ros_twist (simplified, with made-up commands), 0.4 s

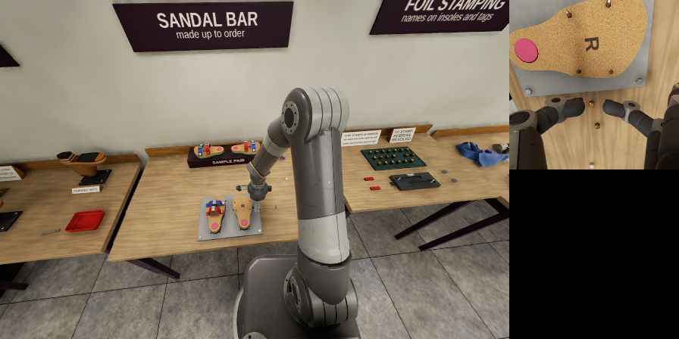R 475 133 894, 0 0 -100, 100 -5 0, 24, tips 0 -25 158, 30 116 164, 0 22 160, -30 118 163. Base. Camera 17 155 1701, 65 -1 -76, -1 -100 0

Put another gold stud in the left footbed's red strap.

twist: {linear: {x: -0.007, y: -0.095, z: -0.022}, angular: {x: 0.01, y: 0.02, z: -0.07}}
gripper: {position: 0.024}
thumb: {thumb_x: 0.000, thumb_y: 0.000, thumb_z: 0.000}
index: {index_x: 0.000, index_y: 0.000, index_z: 0.000}
middle: {middle_x: 0.000, middle_y: 0.000, middle_z: 0.000}
ring: {ring_x: 0.000, ring_y: -0.002, ring_z: 0.003}
cmd_vel: {linear: {x: 0.000, y: 0.000}, angular: {z: 0.000}}
